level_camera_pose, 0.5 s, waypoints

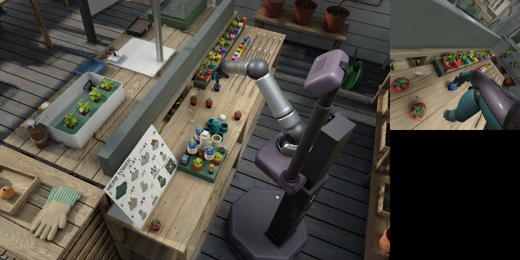R 164 1302 1530, 0 100 -1, -16 1 99, 69, tips 15 5 124, 24 88 126, 7 89 125, -10 40 66, -22 39 59. Base. Camera 1461, 2 75 66, 100 -3 0
R541825632500600499484501599069t500500500i500500500m500500500r500500500l500500500 B500500500

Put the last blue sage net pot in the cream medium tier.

R547837659500600500507500600069m500501500r500500499
